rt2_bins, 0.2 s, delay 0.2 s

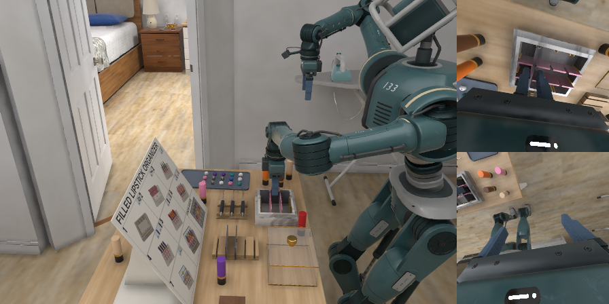R 307 -281 305, 0 0 -100, 0 -100 0, 110. L 418 22 62, 0 0 -100, -4 100 0, 16. Base. Camera 462 1108 736, 9 -89 -44, -100 -9 -1

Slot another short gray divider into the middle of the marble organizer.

0 128 128 128 128 128 128 0 144 159 138 130 128 182 212 128 128 128
